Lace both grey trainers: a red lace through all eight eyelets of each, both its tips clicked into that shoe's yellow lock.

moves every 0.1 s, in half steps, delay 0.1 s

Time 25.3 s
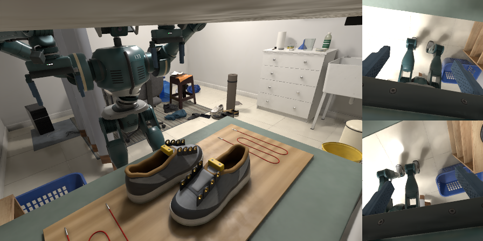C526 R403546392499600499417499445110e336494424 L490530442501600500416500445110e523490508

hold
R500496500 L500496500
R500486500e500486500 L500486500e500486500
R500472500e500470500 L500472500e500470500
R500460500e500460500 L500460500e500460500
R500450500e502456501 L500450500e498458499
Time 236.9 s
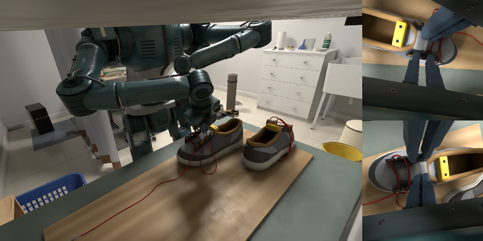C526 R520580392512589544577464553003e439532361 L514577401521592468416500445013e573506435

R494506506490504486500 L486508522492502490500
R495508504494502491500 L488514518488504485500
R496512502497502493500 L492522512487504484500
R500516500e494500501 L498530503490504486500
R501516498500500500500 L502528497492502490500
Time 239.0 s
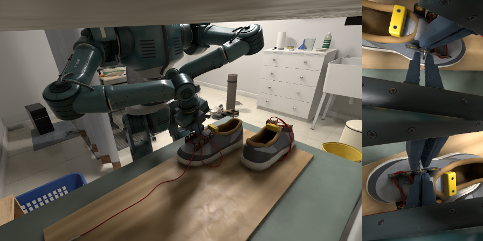C526 R516585398522590537574460554003e430535361 L512585403531584456415505448006e564511428

hold
hold
hold
hold
hold
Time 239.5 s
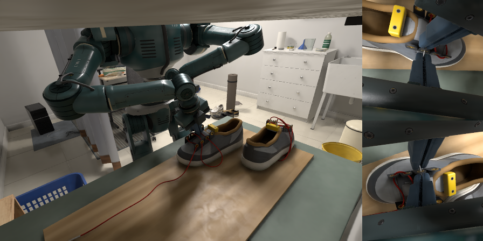C526 R516585398522590537574460554003e430535361 L512585403532584456415506448003e564511428

R500500500499500502510
hold
hold
hold
R501494498 L498500503
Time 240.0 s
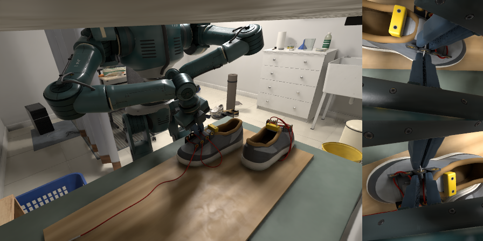C526 R516585398522591536574461554013e430535361 L512585404532584456415506448003e564511428

R503484495 L493502510
R503476495 L490504515
R502476497 L488504518
R501480498 L486502522
R501486498 L485500523
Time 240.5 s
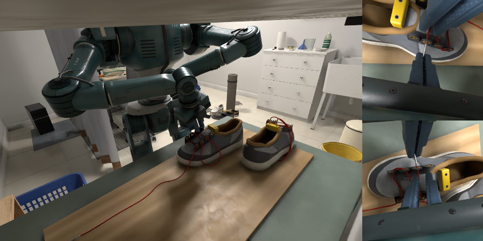C526 R516580397522591536574460554013e431533360 L510586407532584456415506448003e562512427

R499492502502500501508 L487498523501500503500
R497494505503500502500 L493496514502500504500
R492496509506502506500 L496488507506500506500
R488496514508502513500 L495480504511500509500
R484498521512500518500 L496474502515502514500
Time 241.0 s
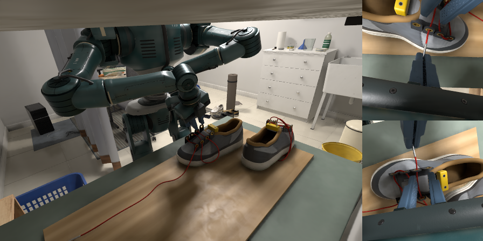C526 R515578399517590540577462551021e432532360 L507583412528587460414504448003e563512428

R482498524514500519500 L499470502517502518500
R485500519512502515500 L500474500512500515500
R493500507 L499486502505500508500
R497500501502500501500
hold
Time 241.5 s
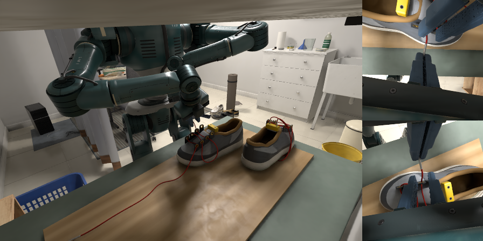C526 R512578403509588547581466548021e433532360 L507578412519593468414500450003e569508432

L501502498
hold
hold
hold
hold
R499506509502500501492
